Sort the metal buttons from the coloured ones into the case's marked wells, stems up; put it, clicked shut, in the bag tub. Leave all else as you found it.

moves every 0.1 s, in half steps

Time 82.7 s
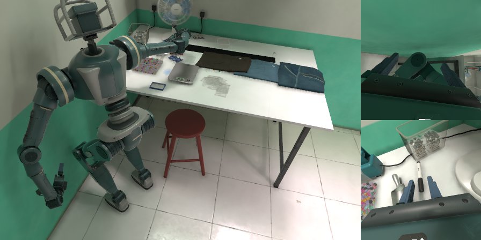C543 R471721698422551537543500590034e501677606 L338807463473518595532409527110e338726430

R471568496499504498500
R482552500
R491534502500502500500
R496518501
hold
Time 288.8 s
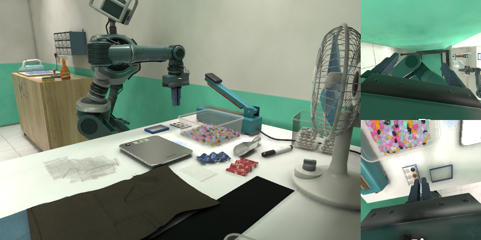C516 R499565522500600500426500433007e432510487 L407651704590518461501409459110e382570724

R562500419
R562500421
R557508430
R547518443
R527514466
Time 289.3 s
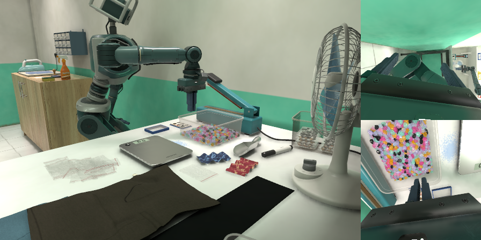C516 R514567503500600500426500433007e440511488 L408651704590518461501409459110e382570724

hold
R501500498
hold
hold
hold
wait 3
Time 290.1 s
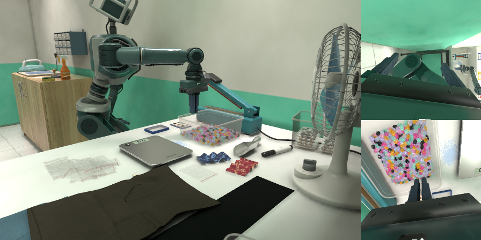C516 R515568501500600500426500433007e441511488 L408651704590518461501409459110e382570724

R500534500
R499566502
R499574502
R500560500
R500544500
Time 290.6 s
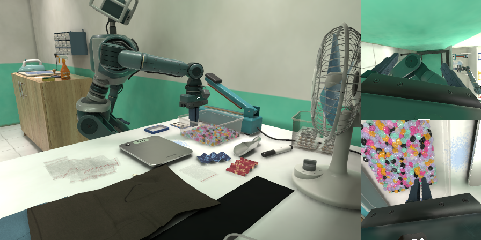C516 R515583501500600499426499433007e443512488 L408651704590518461501409459110e382570724

R499530502
R499520502
R498518501500500500506
R499514498
R499512496500498500507
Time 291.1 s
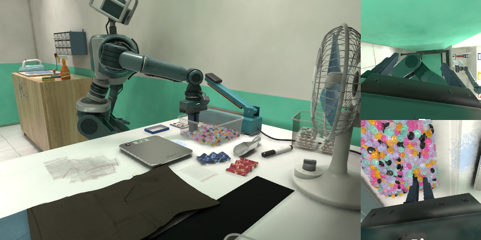C516 R515587501500600500426500433012e443512488 L407651704590518461501409459110e382570724

R502512501
R503510505500500500504
R500510500
R500510494
R499510498
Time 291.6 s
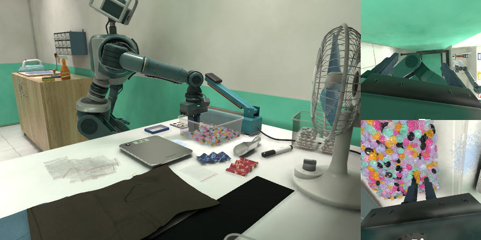C516 R515589501500600500426500433018e444512488 L407651704590518461501409459110e382570724

R500510506
R499510504
R499510498500500500482
hold
hold
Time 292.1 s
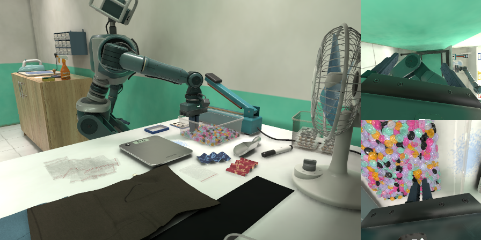C516 R515590501501600500426500433008e444512488 L407651704590518461501409459110e382570724

hold
hold
hold
hold
hold
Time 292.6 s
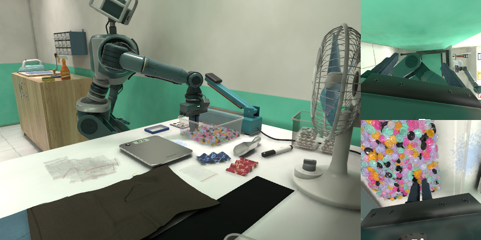C516 R515590501501600500426500433007e444512488 L407651704590518461501409459110e382570724

hold
hold
hold
R498486501
R500462500
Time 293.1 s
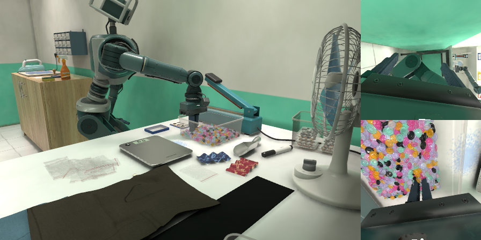C516 R515588501500600500426500433007e444512488 L408651704590518461501409459110e382570724

R516454501
R534462504
R560480508
R572496509
R556514509
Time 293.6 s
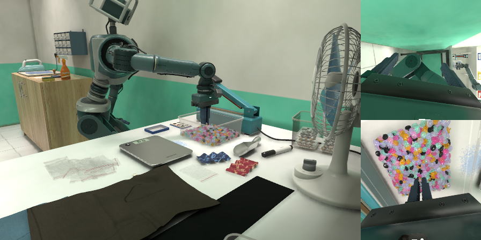C516 R528582503500600500426500433007e453515491 L408651704590518461501409459110e382570724

R530522505500500500500
R511514499
R504504499500500500519
R500498500
hold
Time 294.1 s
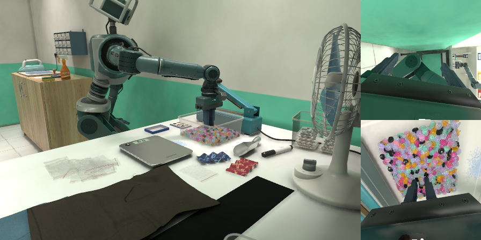C516 R530584503500600500426500433024e457517492 L408651704590518461501409459110e382570724

hold
hold
R500498500
R500494500
hold
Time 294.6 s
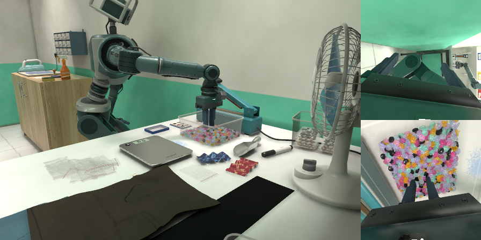C516 R530583503500600500426500433026e457517492 L408651704590518461501409459110e382570724

hold
hold
hold
hold
hold
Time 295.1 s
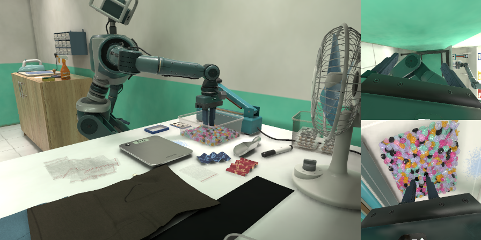C516 R530583503500600500426500433026e457517492 L408651704590518461501409459110e382570724

hold
hold
hold
hold
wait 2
R500494500
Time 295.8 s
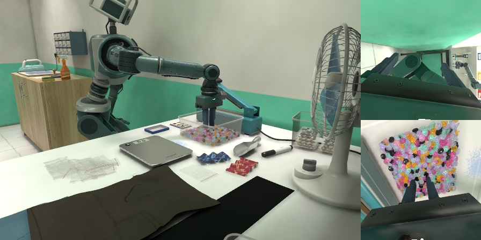C516 R530583503500600500426500433026e457517492 L408651704590518461501409459110e382570724

R498488501503500503487
R490492512518500522500
R483500522532498539500
R488508519527498529500
R493510510511500512500
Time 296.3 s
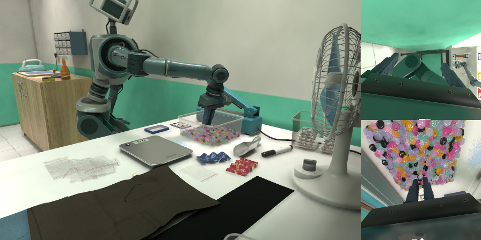C516 R528583507480597517427497432013e464519496 L408651704590518461501409459110e382570724

R495512503
R498510501500500500497
hold
R500502500
R502502499
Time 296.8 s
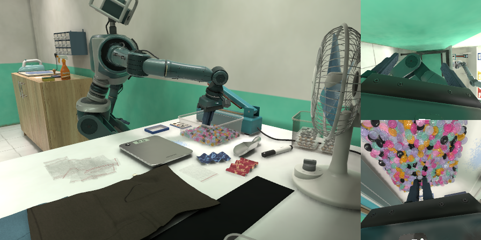C516 R527584507480597517427497432010e464519496 L408651704590518461501409459110e382570724

R506502495500500500490
hold
hold
hold
R500496500
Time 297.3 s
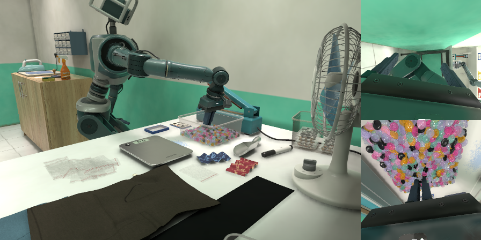C516 R528585506480597517427496432007e465520496 L408651704590518461501409459110e382570724

R500478500
R498458501498500499500
R494442506495500494500
R490432514491500487500
R485426516488500484500
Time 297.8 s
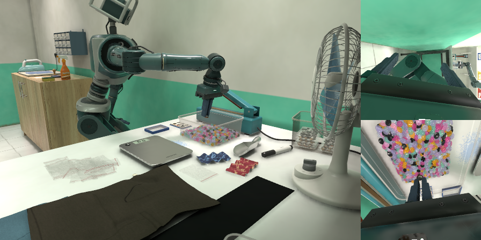C516 R526571508487598512426498432007e460516494 L408651704590518461501409459110e382570724

R484428518488500484500
R488454511493502489500
R494482505
R500500500500500500500
hold
hold
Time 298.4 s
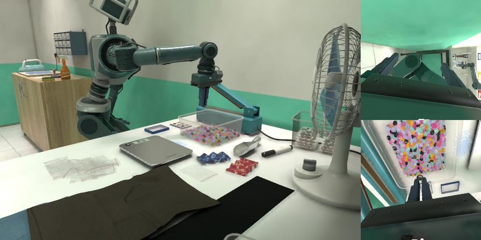C516 R524563510493599508426500433007e455514491 L408651704590518461501409459110e382570724

hold
hold
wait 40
R471506527492500493500
R442512553483500487500
R428514566481500482500
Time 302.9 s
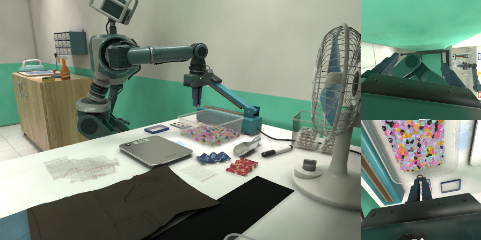C516 R518564516498600501426499433007e449513489 L408651704590518461501409459110e382570724

R430520564484500485500e450492487
R434540559487500488500e465498491
R442558553492500493500e479502494
R450578548497500497500
R459588540
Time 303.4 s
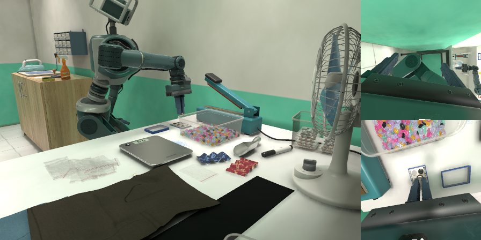C516 R502577531508599491426500433007e441512488 L407651704590518461501409459110e382570725

R473574525
R488546511
R497522503
hold
hold
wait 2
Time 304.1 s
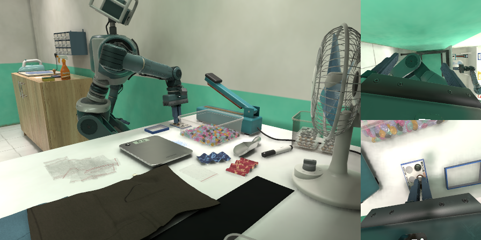C516 R498588534508599491426500433007e442513488 L408651704590518461501409459110e382570725

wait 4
R500502500
R499506502
R499508502
R498508501
R497506503
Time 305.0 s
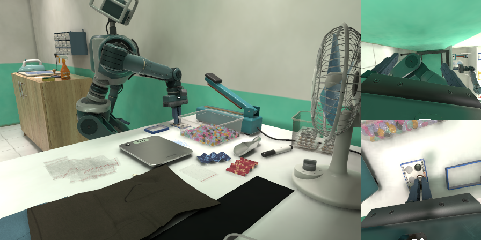C516 R498589535508599491426500433007e443513488 L408651704590518461501409459110e382570725

R496504505501500502500
R497502503513500512500
R498500499525500522500
R502498499523500520500
R502500499515500511500
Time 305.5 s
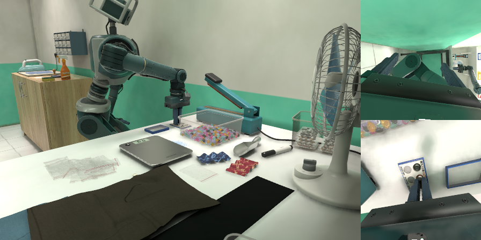C516 R497590535496600504426500433007e443513488 L408651704590518461501409459110e382570725

hold
hold
hold
hold
hold
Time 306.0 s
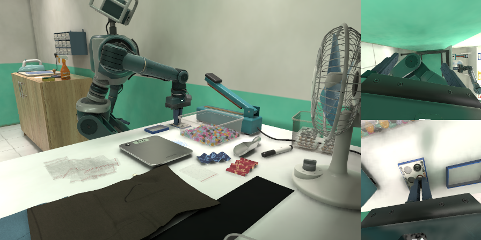C516 R497590535495600507426500433007e443513488 L408651704590518461501409459110e382570725

hold
hold
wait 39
R500500500500500500510
R500500500500500500506
R500498500
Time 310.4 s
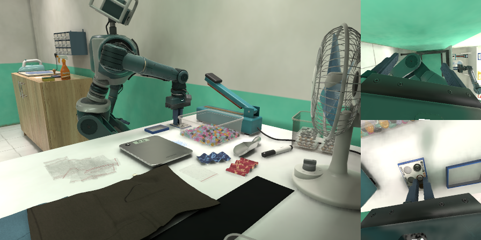C516 R497590535495600506426500433013e443513488 L408651704590518461501409459110e382570725

R500468500
R500426500
R502408499
R506416495499500502496
R517434491499518502500
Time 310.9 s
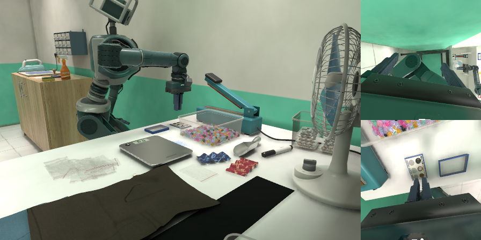C516 R498571534494600506425500434008e440511488 L408651704590518461501409459110e382570725

R532450485498542501500
R546468479496560501500
R559484472496572501500
R566496468496576501500
R567500466496576501500
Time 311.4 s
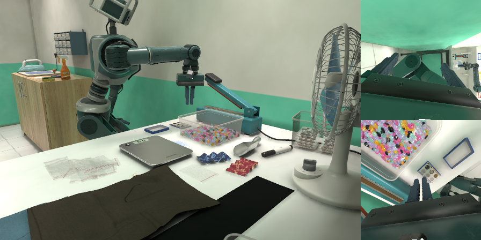C516 R511565528497600505402498482008e447513489 L408651704590518461501409459110e382570725

R564500467494574498500
R564500467494576498500
R564500467496576499500
R562502469496574501500e543504515
R557508469496570501500e543502515
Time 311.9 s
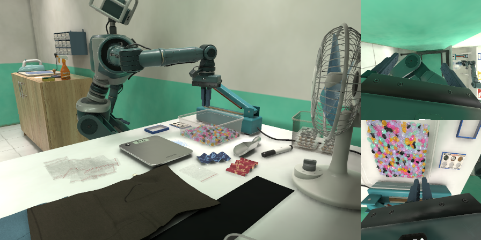C516 R530565519499600502417498555008e458515493 L408651704590518461501409459110e382570724

R552516472496562499500e537502515
R535516481496542499500
R515506492498518499500
hold
hold
hold
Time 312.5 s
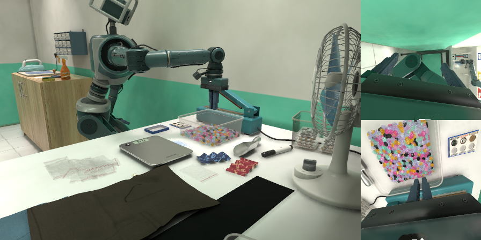C516 R536568516500600500433500574008e464516495 L408651704590518461501409459110e382570725

hold
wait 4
R499534502
R501566502
R501576502
R501562502
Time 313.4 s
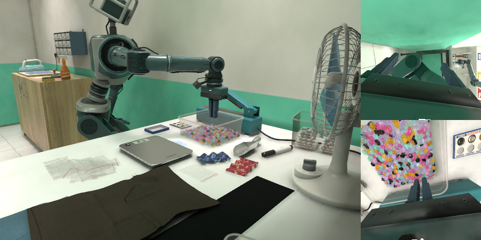C516 R536579516500600500433500574008e464518496 L408651704590518461501409459110e382570725

R501544502
R502528501
R502520501
R501516502500500500504
R498514501
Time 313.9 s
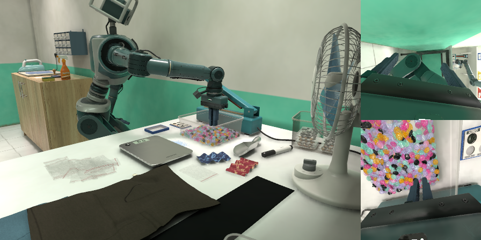C516 R536587516500600500433500574012e465520496 L408651704590518461501409459110e382570725

R496512499500500500503
R501510498
R505510497500500500503
R501510498
R494512500
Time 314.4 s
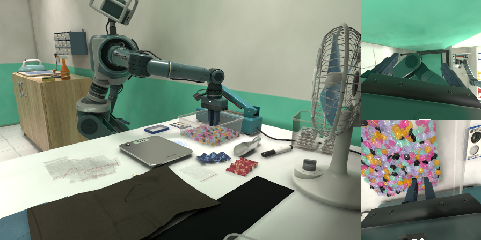C516 R537589516500600500433500574018e465520496 L407651704590518461501409459110e382570725

R498512499
R504512499
R502514499
R496512501499500502482
hold
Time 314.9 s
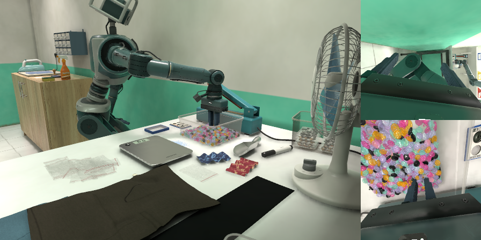C516 R537590516501600500433500574018e465520497 L407651704590518461501409459110e382570725

hold
hold
R499510498
hold
hold
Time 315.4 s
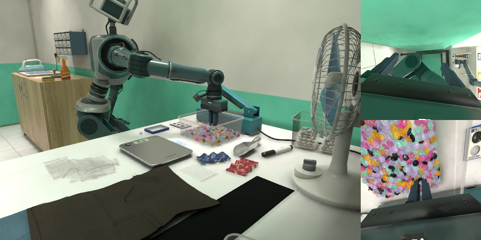C516 R536590516500600500433500574007e465520497 L407651704590518461501409459110e382570725

hold
hold
hold
hold
hold
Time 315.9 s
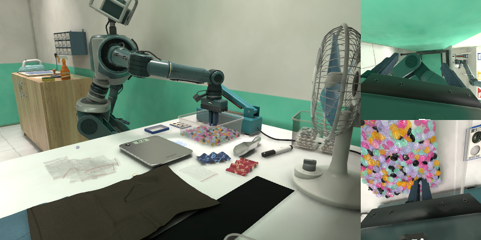C516 R536590516500600500433500574007e465520497 L407651704590518461501409459110e382570725

R499486498
R499464496
R502454486
R505460470
R513478443
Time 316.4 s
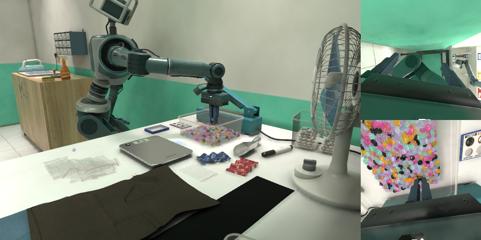C516 R537582513500600500433500574007e464519496 L408651704590518461501409459110e382570725

R515496429
R512514445
R507524471
hold
R501502496499500498519
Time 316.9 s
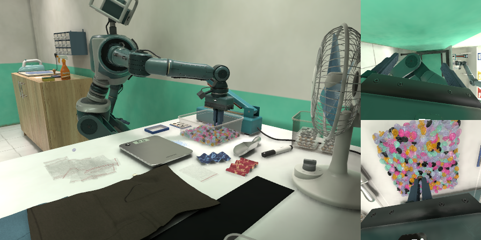C516 R539584501499600500433500574007e465519496 L408651704590518461501409459110e382570725

hold
R500500500500500500500
hold
hold
R500496500
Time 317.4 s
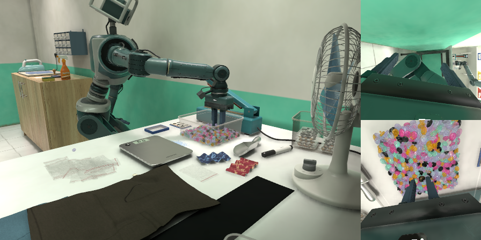C516 R539584501500600500433500574026e465519496 L408651704590518461501409459110e382570725

R500494500
hold
hold
hold
hold
hold
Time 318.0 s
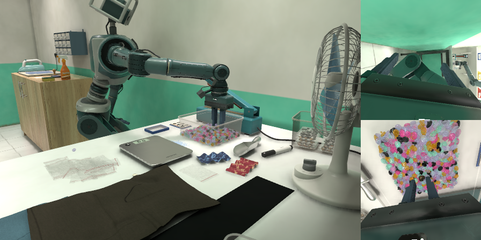C516 R539583501500600500433500574026e465519496 L408651704590518461501409459110e382570725

hold
hold
hold
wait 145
R500492500
R499484502498496499487
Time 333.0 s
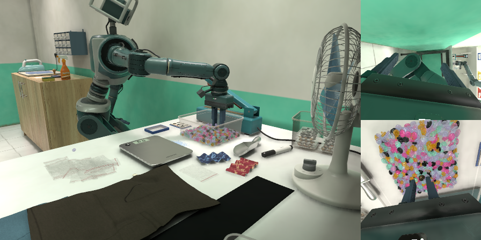C516 R539582501500600500433500574026e465519496 L408651704590518461501409459110e382570725

R497490503485476493500
R496504507472452487500
R495510509467442486500
R496510507469444486500
R499512504482464490500
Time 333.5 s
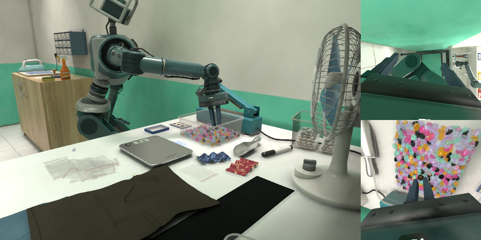C516 R538583503516597479410523537013e459518493 L408651704590518461501409459110e382570725

R502514501493486496500
R503512497
R501510498500502500487
hold
hold
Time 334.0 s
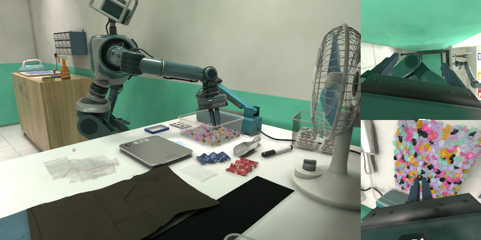C516 R539585503517596478409524535008e459518493 L408651704590518461501409459110e382570725

hold
R500498500
R498480499
R497458503501494502500
R490450512506468508500
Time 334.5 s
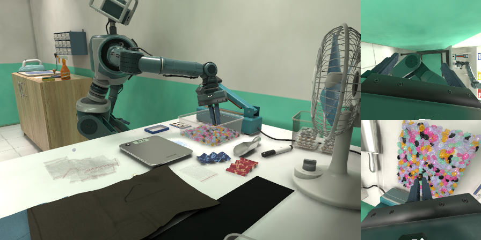C516 R538581503517596479409523533007e458517493 L408651704590518461501409459110e382570725

R483456520512440516500
R478462525515428519500
R475462526515424519500
R475462526513424519500
R473462525513424521500
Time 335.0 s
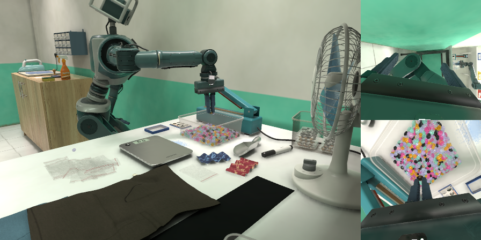C516 R533570509508600499404507474007e455515492 L408651704590518461501409459110e382570725

R473462525513424521500
R475464522513430519500
R484478512509456511500
hold
R499500502
